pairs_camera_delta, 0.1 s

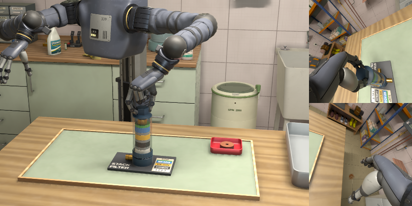R -510 -97 1664, 0 95 33, -58 26 -77, 96, tips 15 -12 123, 21 106 124, 4 106 125, -13 107 122, -28 104 102. L -39 18 1433, 1 95 32, 96 -10 27, 31, tips 15 -24 124, 24 -70 125, 6 -69 125, -10 -42 56, -22 -42 51. Base. Camera 693, 0 -95 -33

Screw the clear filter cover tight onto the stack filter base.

R: position x=+0 y=+0 z=+0 | L: position x=+2 y=+1 z=-1 rotation rx=+1.0 ry=+23.9 rz=+8.8 grip=-15 thumb thumb_x=-1 thumb_y=-19 thumb_z=-5 index index_x=-1 index_y=+11 index_z=-3 middle middle_x=-1 middle_y=+10 middle_z=-4 ring ring_x=+0 ring_y=+0 ring_z=+0 little little_x=+0 little_y=+0 little_z=+0 | base forward=+0 left=+0 turn_left=+0.0
